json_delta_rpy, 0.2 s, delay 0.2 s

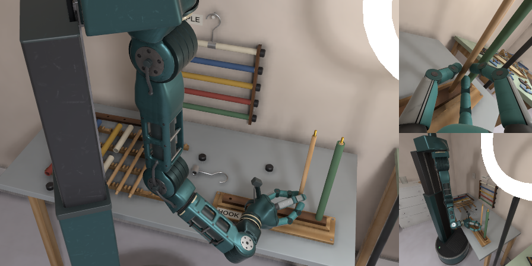R 443 -26 813, 99 16 -2, 16 -99 -1, 18, tips 0 -17 156, 15 9 152, -15 9 153. Base. Camera -82 -745 1759, 23 73 -64, 96 -29 2

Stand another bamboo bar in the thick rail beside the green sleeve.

{"arm": {"position": {"x": -11.4, "y": -1.9, "z": 0.2}, "grip": 0.26, "thumb": {"thumb_x": 0.0, "thumb_y": -11.7, "thumb_z": -2.7}, "index": {"index_x": 7.9, "index_y": 4.5, "index_z": -0.3}, "middle": {"middle_x": -8.1, "middle_y": 4.7, "middle_z": -1.1}}}
